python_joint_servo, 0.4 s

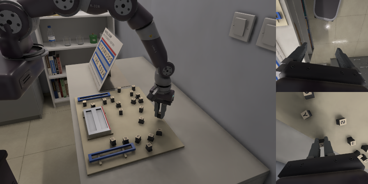R joints 85 69 14 68 0 29 -55, 105 -658 868, 0 1 -100, 50 87 0, 17. L joints -35 27 23 107 0 23 35, 350 -17 1031, 0 0 -100, 0 100 0, 94. Torso joints 852. Base. Camera -559 -495 1381, 86 -8 -51, -9 -100 2
right.servo_j([1.476, 1.209, 0.251, 1.183, -0.003, 0.502, -0.952])
right.gripper.move(0.017)
left.servo_j([-0.611, 0.476, 0.401, 1.867, 0.002, 0.398, 0.609])
left.gripper.move(0.094)
torso.move(0.852)
base.move(0.000, 0.000, 0.000)

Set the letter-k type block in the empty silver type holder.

right.servo_j([1.480, 1.056, 0.298, 1.325, -0.005, 0.463, -0.660])
right.gripper.move(0.013)
base.move(0.000, 0.000, 0.001)
